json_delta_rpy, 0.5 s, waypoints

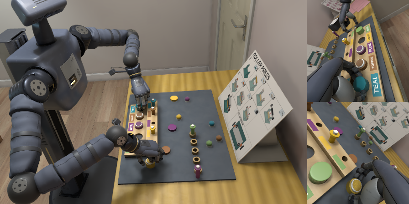R 479 -237 34, 0 0 -100, 86 51 0, 40, tips 15 19 124, 24 74 125, 6 75 125, -10 40 66, -22 39 60. L 371 79 54, 1 0 -100, -51 86 0, 30, tips 15 -23 124, 24 -68 125, 6 -68 124, -10 -43 56, -22 -41 51. Base. Camera 679 -893 848, -19 77 -61, 98 17 -9

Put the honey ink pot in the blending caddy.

{"right": {"position": {"x": 0.4, "y": 0.0, "z": -0.3}, "rotation": {"roll": 0.0, "pitch": 0.0, "yaw": 0.5}, "grip": 0.19, "thumb": {"thumb_x": 0.0, "thumb_y": 8.5, "thumb_z": -0.9}, "index": {"index_x": -0.9, "index_y": -5.0, "index_z": 0.1}, "middle": {"middle_x": 0.0, "middle_y": -6.0, "middle_z": 0.0}, "little": {"little_x": 0.2, "little_y": 0.0, "little_z": 0.1}}, "left": {"position": {"x": 0.0, "y": 0.4, "z": -14.8}, "rotation": {"roll": 0.1, "pitch": 0.3, "yaw": 0.6}, "grip": 0.16, "thumb": {"thumb_x": 4.0, "thumb_y": -35.9, "thumb_z": -13.0}, "index": {"index_x": -2.6, "index_y": 17.4, "index_z": -5.8}, "middle": {"middle_x": -0.4, "middle_y": 16.5, "middle_z": -6.6}, "ring": {"ring_x": -0.1, "ring_y": -0.3, "ring_z": -0.1}, "little": {"little_x": 0.8, "little_y": 0.8, "little_z": 0.4}}}
